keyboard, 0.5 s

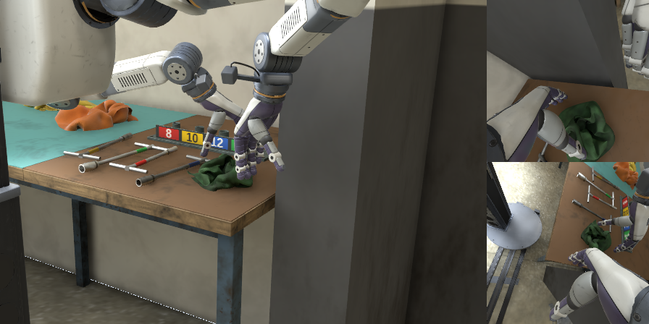R 43 337 1055, 25 92 -29, -56 39 73, 96, tips 15 -12 123, 21 106 124, 4 106 125, -13 107 122, -28 104 102. L -19 363 1272, 0 100 0, -95 0 -31, 96, tips 15 13 123, 21 -106 124, 4 -106 125, -13 -107 121, -28 -102 104. Camera 439, 1 29 96, 100 -3 0

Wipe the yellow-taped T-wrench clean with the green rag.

L> f17 x19 thumb 0 -14 2 index 0 17 1 middle 0 13 0 ring 0 12 0 little 1 13 7
